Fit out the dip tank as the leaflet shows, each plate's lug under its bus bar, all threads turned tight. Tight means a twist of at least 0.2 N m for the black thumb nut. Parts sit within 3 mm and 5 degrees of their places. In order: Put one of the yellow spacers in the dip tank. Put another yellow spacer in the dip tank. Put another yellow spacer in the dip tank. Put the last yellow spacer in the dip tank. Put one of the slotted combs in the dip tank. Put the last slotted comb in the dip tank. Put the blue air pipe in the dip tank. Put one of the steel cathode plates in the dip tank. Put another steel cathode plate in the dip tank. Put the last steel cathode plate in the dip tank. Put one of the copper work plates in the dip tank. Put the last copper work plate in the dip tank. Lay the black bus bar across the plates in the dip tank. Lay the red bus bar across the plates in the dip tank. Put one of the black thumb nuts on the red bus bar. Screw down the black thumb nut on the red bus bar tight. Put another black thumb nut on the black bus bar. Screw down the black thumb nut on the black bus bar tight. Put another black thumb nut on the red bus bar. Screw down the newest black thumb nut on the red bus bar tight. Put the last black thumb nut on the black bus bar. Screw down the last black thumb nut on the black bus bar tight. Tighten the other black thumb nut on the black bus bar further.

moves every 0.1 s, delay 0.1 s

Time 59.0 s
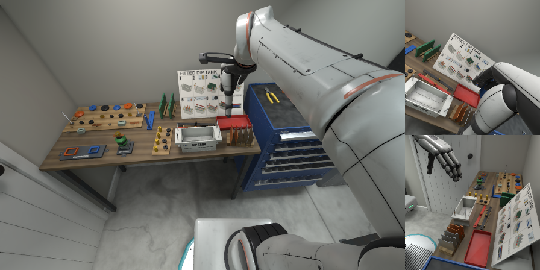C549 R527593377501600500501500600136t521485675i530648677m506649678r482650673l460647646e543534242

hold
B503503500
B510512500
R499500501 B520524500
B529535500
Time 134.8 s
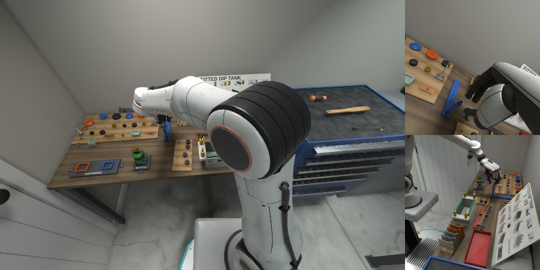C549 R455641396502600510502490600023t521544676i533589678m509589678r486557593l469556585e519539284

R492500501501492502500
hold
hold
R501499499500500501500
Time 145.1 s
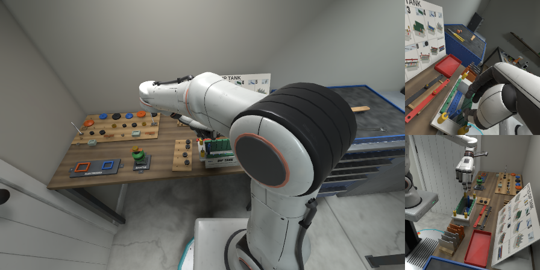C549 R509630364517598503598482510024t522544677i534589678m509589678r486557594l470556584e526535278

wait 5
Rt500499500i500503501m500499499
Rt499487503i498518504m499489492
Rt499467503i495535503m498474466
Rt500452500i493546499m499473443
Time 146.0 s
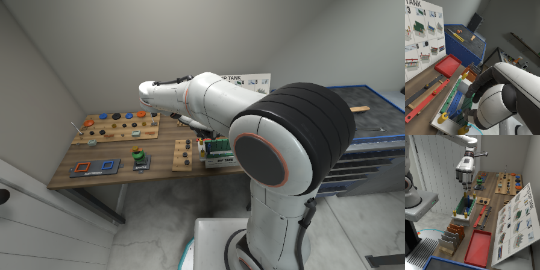C549 R509630364518598503598482510025t522543677i534591679m509588677r486557594l470556584e525535278

Rt501459497i494542495m500488445
Rt501471495i492525495m502497467
Ri494510497m502499488
Rm501500493
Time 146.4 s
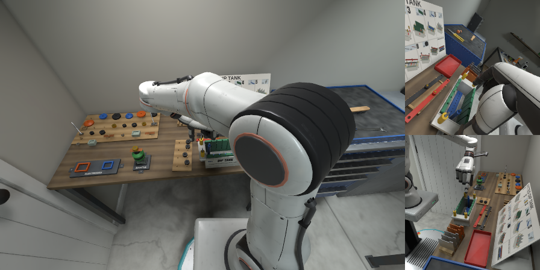C549 R509630364518598503598482510092t521491677i525647677m508562613r486557594l470556584e525535278

hold
hold
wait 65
Ri501500500m500500501
Ri504501500m499502518
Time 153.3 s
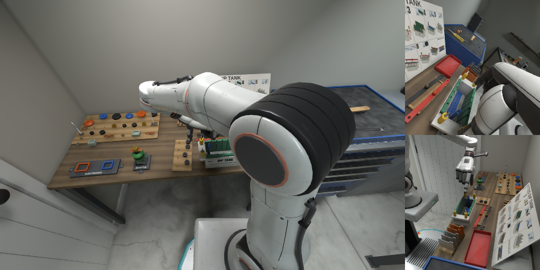C549 R509630364518598503598482510099t522485675i521648676m509562606r486557594l470556584e525535278

Ri508501500m498518547
Ri509501501m499560566
Ri508500501m501574551
Rm502564523
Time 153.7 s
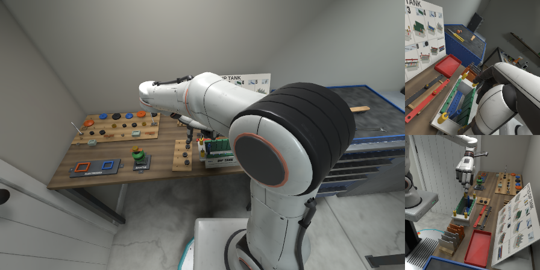C549 R509630364518598503598482510117t522485675i530650677m507597668r486557594l470556584e525535278

Rm502535503
Rm501516500
hold
Rm500502500
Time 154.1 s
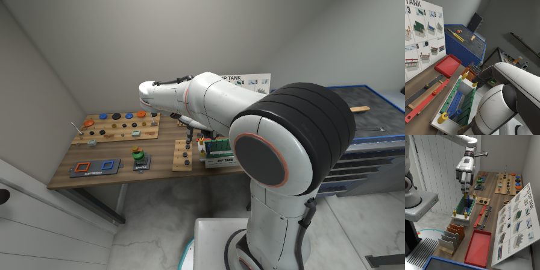C549 R509630364518598503598482510136t522484675i533648677m509648678r486557594l470556584e525535278

hold
R502500500t500510502i500493501m500496500
R504500500500501501500t500515502i500487501m500490500
R505499499t500516501i500486501m500489500
R505498499499501502500t500511500i500489500m500489500
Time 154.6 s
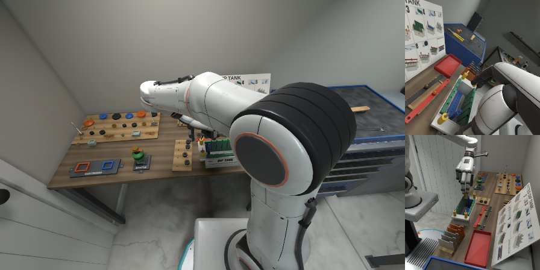C549 R510630364517599503598483509122t522496677i533638678m509642678r486557594l470556584e526535278

R505498500499502502500t500509500i500489500m500488500
R504501500t500512500i500490500m500488500
R502504499t500512500i500489500m500488500
R501505499t499510500i500489500m500488500
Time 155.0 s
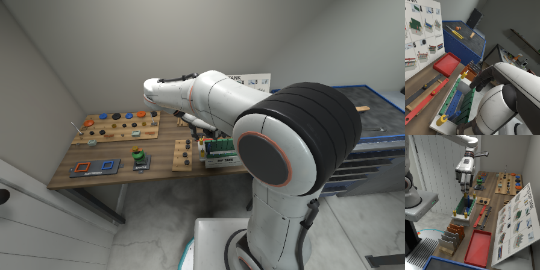C549 R511631364515599502599485508094t522510677i533624678m509627678r486557594l470556584e526535278

R501504500t500509500i500489500m500488500
R501504499t500508500i500489500m500488500
R502505499500500501500t500509500i500488500m500488500
R501505499t500509500i500488500m500488500
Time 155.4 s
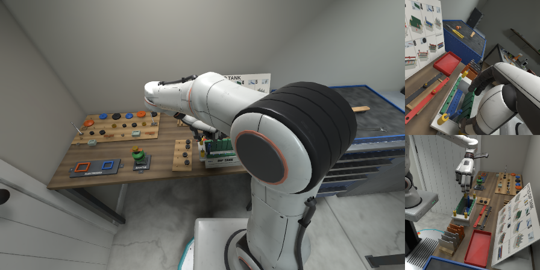C549 R511633364515599502599485508068t522521677i533610678m509612678r486557594l470556584e526536279

R501504500t500509500i500487500m500487500
R501505499t500510500i500487500m500487500
R501505499t500510500i500488500m500487500
R501504499t500511500i500493500m500494500
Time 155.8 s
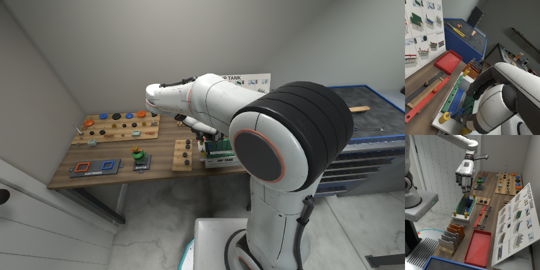C549 R511636364514599502599485508041t521533677i533594679m509596678r486557594l470556584e526536279

R501504499500500500500t500510500m500495500
R501505499t500504499i500497499m500497499
R501505500i500500499m500498500
R501504500t500501500m500499500
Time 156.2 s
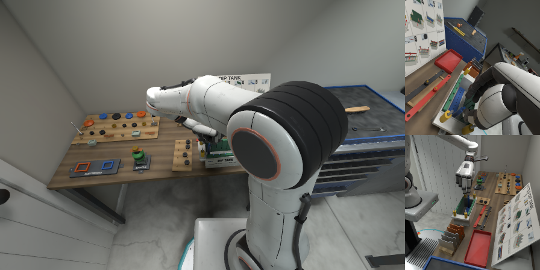C549 R511638364515599501599485508024t522543677i533588678m509589678r486557594l470556584e525536280

R501503500i500501500
R501502499
hold
hold
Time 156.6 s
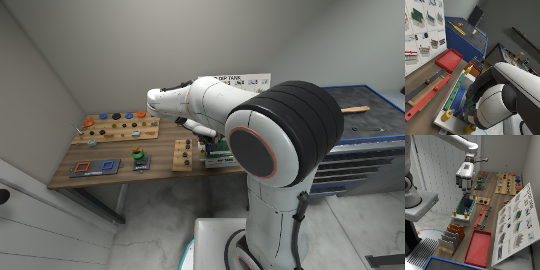C549 R511639364515599501599485508024t522544677i533589678m509589678r486557594l470556584e525536281

R501505500
R501512500
R501517499
R501517499
